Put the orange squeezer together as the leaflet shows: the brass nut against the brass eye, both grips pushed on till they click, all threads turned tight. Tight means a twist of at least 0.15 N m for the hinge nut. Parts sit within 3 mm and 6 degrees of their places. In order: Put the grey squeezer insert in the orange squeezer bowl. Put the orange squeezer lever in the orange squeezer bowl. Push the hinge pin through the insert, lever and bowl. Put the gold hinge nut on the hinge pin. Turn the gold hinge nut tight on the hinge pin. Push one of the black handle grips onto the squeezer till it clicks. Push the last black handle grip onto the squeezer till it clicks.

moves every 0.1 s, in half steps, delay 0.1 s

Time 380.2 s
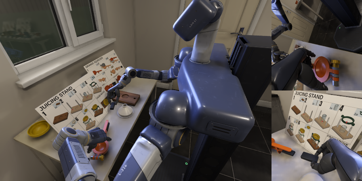C535 R456646421495586449400497506009t516530624i515563625m507545562r490543555l478542551e555628477 L449657352482595526419500442070t515511623i515395624m506457574r490460566l479461559e475596263

R479532446t501517494i503483494 L502522499
R489526459t501515496i503485495 L504512500
R497518473t500508498i501490497
R503510486t500507498i501491497
Ri501491498
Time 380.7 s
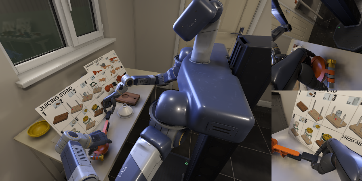C535 R451653409494586449400497506009t516530624i515563625m507545562r490543555l478542551e546632472 L449661352482595526419500442070t515511623i515395624m506457574r490460566l479461559e476599264

R502498499i501492498
hold
hold
hold
R503500503
L501498502
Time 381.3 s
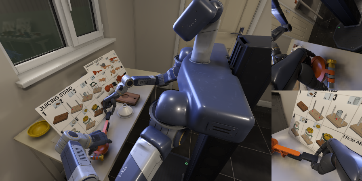C535 R451653408494586449400497506009t516529624i515563625m507545562r490543555l478542551e546632472 L449661352482595526419500442070t515511623i515395624m506457574r490460566l479461559e476599264

hold
R503498501
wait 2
Lt500487501i500507501
Lt500483501i500511501
Li500514501
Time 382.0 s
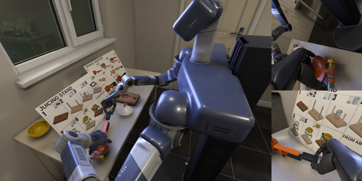C535 R452653409494586449400497506009t516529624i515563625m507545562r490543555l478542551e547632472 L449660352482595526419500442061t515504624i515400625m506457574r490460566l479461559e476599264

Lt500497501i500505501m500500499
Lt500487501i500515502m501500498r500500498l500500498
Lt501474500i501527501m501500497r500500497l501500497
Lt501467498i502533499m500500497r500500497
Lt501465497i502534498m500500497r500500497l501499497
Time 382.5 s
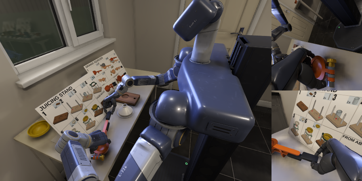C535 R452653409494586449400497506009t516529624i515563625m507545562r490543555l478542551e547632472 L449660352482595526419500442051t515498625i515407626m507457572r490460563l479461557e476599264

Li502534497m500500497r500500497
Lm500500497r500500497l500500498
L503498501t502465496m500500497r500500497l500500498
hold
R502500499 Lm500500497r500499497l500499498
R500500496
R498498490497498499500
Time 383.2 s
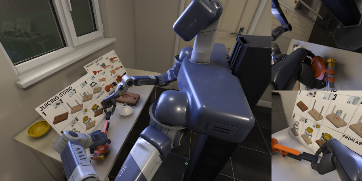C535 R451653409494586449400497506009t516529624i515563625m507545562r490543555l478542551e547632472 L449661352482595525419500442051t515498625i516408626m506457566r490460558l479460553e476599264

R499498487 Lm500499498r499499499l500499499
R501498487
R501498487
R502500488 Lm500499499r500498499
R501500493
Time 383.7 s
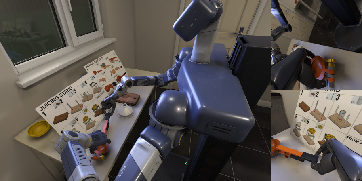C535 R451653405495585448400497505009t516529624i515563625m507545562r490543555l478542551e545632471 L449661352482595525419500442051t515498624i516408626m506456563r490458556l478459551e476599264

hold
hold
R503498501
R502498499t500510498i502490497
R502498488t500513496i502486495e492496501
R501500476t500514496e486496497
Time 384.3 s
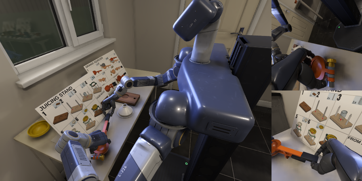C535 R451653404495585448400497505009t516529624i515563625m507545562r490543555l478542551e544633470 L449661352482595525419500442052t515498624i516408626m506455562r490457556l478459551e476599264

R501500465t501515496
R500500459503498501500i502486496
R502498462
R501498467
R501500471
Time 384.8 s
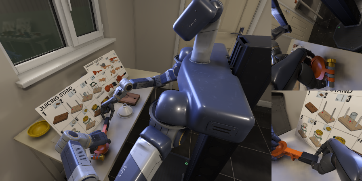C535 R450653395495586449400497504008t516530624i515563625m507545562r490543555l478542551e539633468 L449661352482595526419500442052t515498624i516408626m506455562r490457556l478459551e476599264

R501500476
R502500478t502515495i503483494
R502500473t503518494i503480492
R504500472t505521493i504477491 Lt498465497i501530498
R506502472t506524491i505475489 Lt496465497i500528498
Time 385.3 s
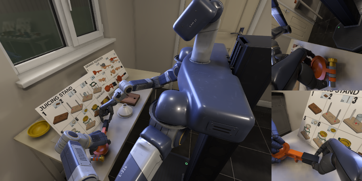C535 R449653390494586450400497505008t513531624i515563625m507545562r490543555l478542551e535633465 L449661351482595525419500442053t519500624i516410626m506455562r490457556l478459551e476598264

R507502475t507527490i505472488 Lt495466498i500526499
Rt508530488i506469486
Rt509529488 Lt494467498i500524499
Lt494465498i500525499
Lt494462497i501527498
R507502480
R507502475
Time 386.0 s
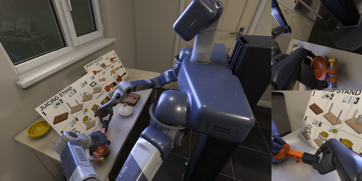C535 R449653389494587450400497506007t513532623i515563625m507545562r490543555l478542551e534634464 L449660351482595525419500442054t520502624i517411626m506455562r490457556l478459551e476598263

R507502475t506530488i506470486
R507502475
Lt493461497i500527498
hold
hold
R509502490e500496504
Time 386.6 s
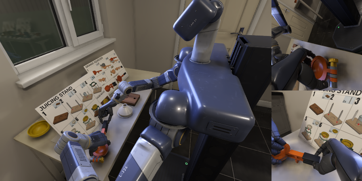C535 R449653388494587450400497506007t511532623i515563625m507545562r490543555l478542551e534634464 L449660350482595524419500441054t520502624i518412626m506455562r490457556l478459551e476598263

R509502501 Lt491461497
R506502510
R506502519
R506502524 Lt497462497i501528498
R506500524
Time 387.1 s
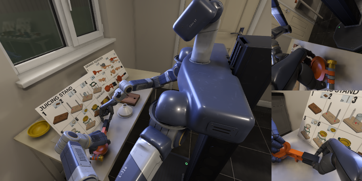C535 R450653392495586449400497505007t514531624i515563625m507545562r490543555l478542551e536633466 L448661352482595525419500441053t512500624i516410626m506455562r490457556l478459551e476599264

R502498516t502524491i504477491 Lt503463497i501531498
Rt501525490i504476490
R500498506t501528489i505473489 Lt506465497i501533497
Rt502531487i506470486
Lt504474499i501526499
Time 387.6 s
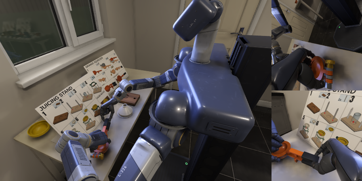C535 R450653393495586449400497504007t514531624i515563625m507545562r490543555l478542551e538633467 L449661352482595526419500442051t511497624i516407626m506455562r490457556l478459551e475599264

R500498500 Lt501491500i501509501
R500498496 Lt499501500i500499500
R500498496 Lt498502500i500498501
Lt499503500i500498501
Lt499503500i500498500
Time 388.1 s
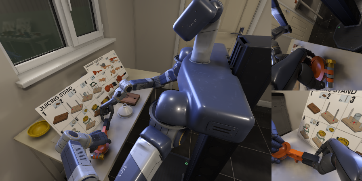C535 R450653393495586449400497505007t513531624i515563625m507545562r490543555l478542551e537633467 L449661352482595525419500442056t511500624i516403626m506455562r490457556l478459551e476599264

Lt502511499i500493498m500501505r500502504l500501502
Lt503510499i500491497m500502507r500501503l501502505
Lt504507499i500494498m500501508r500502507l500501504
Rt502530487 Li500499500m500500506r500501504
L503496501m500500504r500500504l500500502
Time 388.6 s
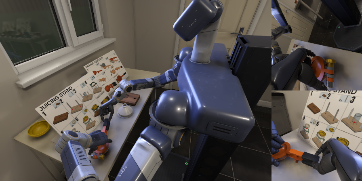C535 R450653393495586449400497505007t513531624i515563625m507545562r490543555l478542551e537633467 L449660352482595526419500442071t514511623i515394623m506457570r490459561l478460556e476599264

L503486501m500500503r500500502
L502474499r500500502
L506454498r500500502l500500502e498474496
L512438497r500500502e500460494
L521428493r500501501
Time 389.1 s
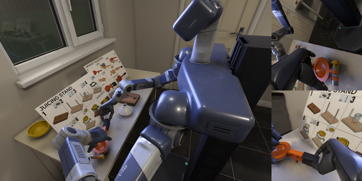C535 R450653393495586449400497505007t513532624i515563625m507545562r490543555l478542551e537633467 L449653351482595525419500442071t515511623i515395624m506457574r490459565l478460558e476595263

L532424489l501500501
L538430486e524464479
Rt501530487 L538438486l501501501e523462482
L528454490e515478489
L519472494e509490496
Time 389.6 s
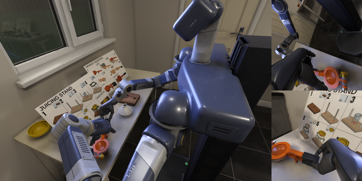C535 R450653393495586449400497505007t512532624i515563625m507545562r490543555l478542551e537633467 L458634348481595525419500442071t515511623i515395624m506457574r490460566l479461560e481585258

L510486498
hold
hold
hold
Rt500525490i505473488
Rt499521492i504476491
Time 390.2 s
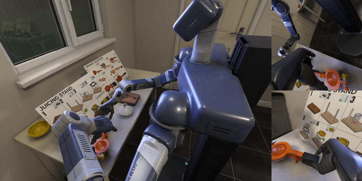C535 R450653393495586449400497505007t512532623i515563625m507545562r490543555l478542551e537633467 L459632348482595526419500442071t515511623i515395624m506457574r490460566l479461560e483583257

Rt499519493i504479492
Rt499517494i504481493
Rt498516495i503482494
Rt498515495i502483494
Rt499514496i502484495
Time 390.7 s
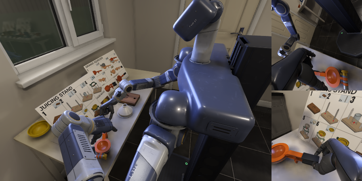C535 R450653393495586449400497505008t511531624i516563625m507545562r490543555l478542551e537633467 L459632348482595526419500442071t515511623i515395624m506457574r490460566l479461560e483583257

Ri502485495
hold
hold
Ri502486496
Rt500513496i502487496
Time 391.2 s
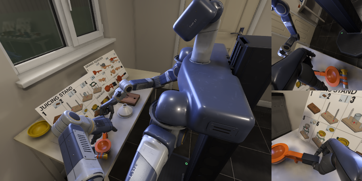C535 R450653393495586449400497505008t510531624i516563625m507545562r490543555l478542551e537633467 L459632348482595526419500442071t515511623i515395624m506457574r490460566l479461560e483583257

Rt500506499i501494499
Rt500499500i499500500
Rt500498500i500501500
Rt499497500i500502500
R503500501t499496500i500503500
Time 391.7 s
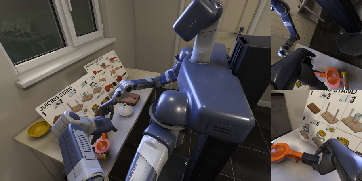C535 R450653393495586449400497505011t511529624i516565626m507545562r490543555l478542551e537633467 L459632348482595526419500442071t515511623i515395624m506457574r490460566l479461560e483583257

Rt501491500i500509500m500499504r500499502l500499501
Rt503493500i499507499m500498507r500498506l501498505
Rt504495500m500498507r500499504l501499504
Rm499500506r500497504l501498504
Ri500501500m499501505r500498504l501498503
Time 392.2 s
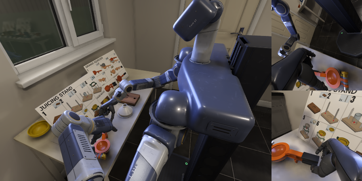C535 R450653393495586449400497504022t514520624i515573625m507543570r490542560l478540555e537633467 L459632348482595526419500442071t515511623i515395624m506457574r490460566l479461560e483583257

hold
Rl500500502
Rm500500501r500500502
hold
Rr500501502l500501501
hold
R501492508
R502482521
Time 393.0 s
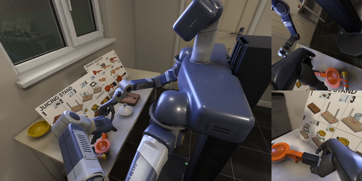C535 R450653393495586449400497504024t514520624i515574625m506543574r490540566l478539559e537633467 L459632348482595526419500442071t515511623i515395624m506457574r490460566l479461560e483583257

R510460528e503476523
R522438528e503468529
R533426512
R543422493
R540436486
